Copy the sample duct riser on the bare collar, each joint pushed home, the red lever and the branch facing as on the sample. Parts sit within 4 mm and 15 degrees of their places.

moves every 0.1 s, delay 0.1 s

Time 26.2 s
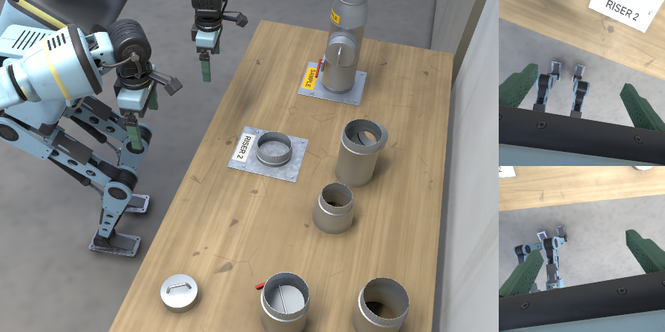C549 R445708452500600500485500401110e373667429 L474735538499600500485500401110e473691615

hold
B504501502
B515502506
B529504512
B543507517
B553509521
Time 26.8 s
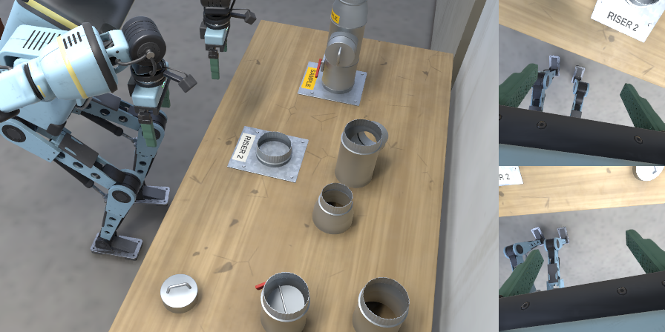C549 R456707454500600501488501401110e382667430 L482735541500600500488500401110e478691617

B558509524
B559509525
B555509523
B548508520
B538506515
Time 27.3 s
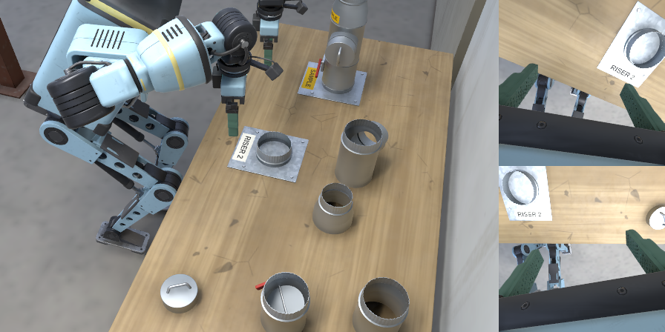C549 R497708464500600500496500400110e424667433 L516735552499600500496500400110e504691627

B524504510
B510502504
hold
hold
hold
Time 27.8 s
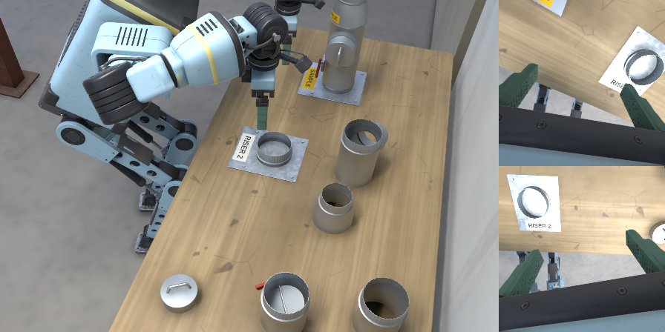C549 R507708467500600500499500400110e440667435 L525735556499600500499500400110e514691632

hold
hold
hold
hold
R502507486500498500500
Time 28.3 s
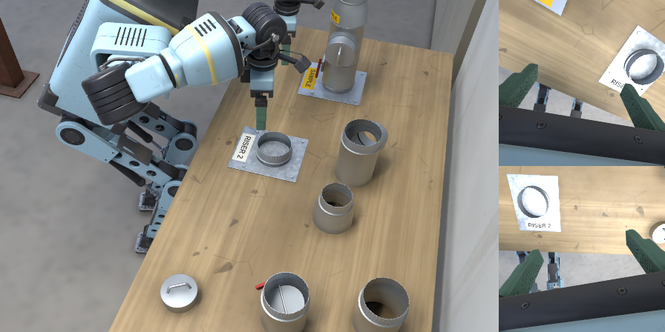C549 R507708467500600500499500400110e439667435 L525735556499600500499500400110e513691632

R505515471500496500500
R507521459500495500500
R508523453500494500500
R508524451499494500500
R508525451499494500500
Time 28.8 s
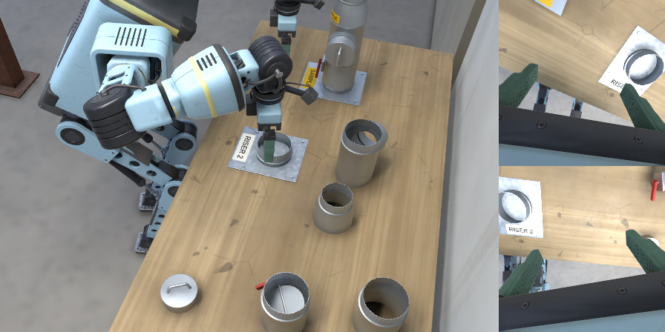C549 R511717449500600501507501400110e439678429 L525735556499600500499500400110e513691632

R508525451499494500500
R508525450499494500500
R508525450499494500500
R508525451499493500500
R508524451499493500500
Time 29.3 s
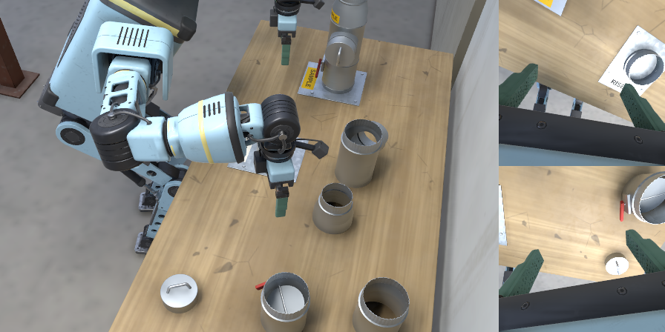C549 R515731423499600501519501402110e440688426 L525735556499600500499500400110e513691632

R509524451499494499500
R510524451499494499500
R510524451499494500500
R510525452499493500500
R510526455499493499500
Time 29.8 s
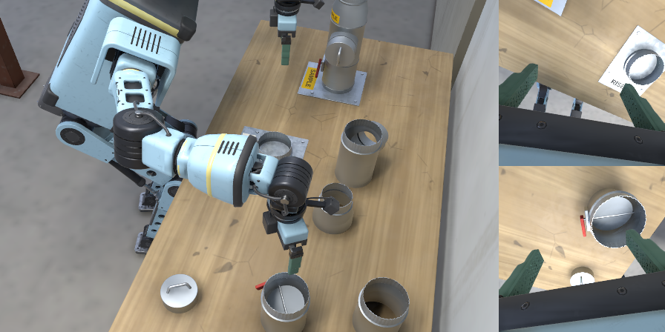C549 R520744397499600501530501405110e448689427 L525735556499600500499500400110e513691632

R508526463499494499500
R507524474499496499500
R505514486
R503505495499499499500
hold
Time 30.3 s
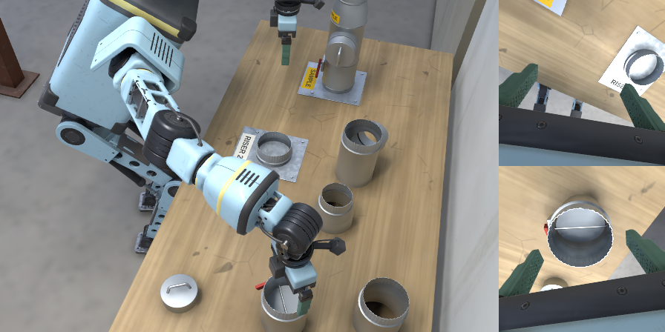C549 R522755382500600501537501407110e463693430 L525735556499600500499500400110e513691632

hold
R497509502
R494518503
R495520502
R499518501
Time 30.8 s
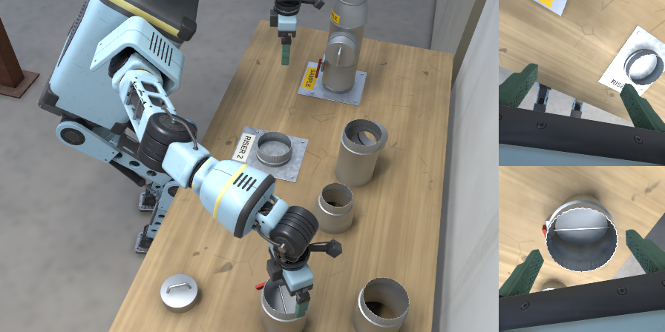C549 R521760383500600500537500407110e461694429 L525735556499600500499500400110e513691632

R500517500
R500515500
R500509500
R500503500
hold
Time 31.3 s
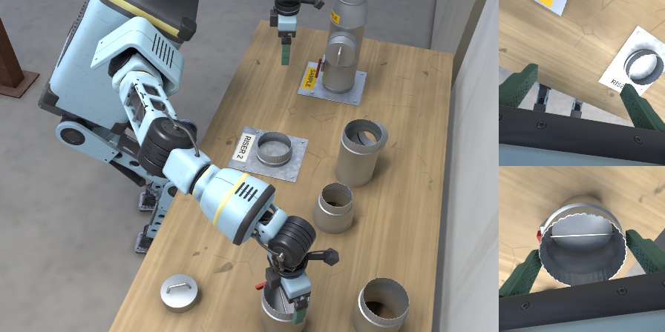C549 R521767383500600500537500407110e461697429 L525735556499600500499500400110e513691632

R500500500500500500475
R500500500
hold
hold
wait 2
R500489502500499500500
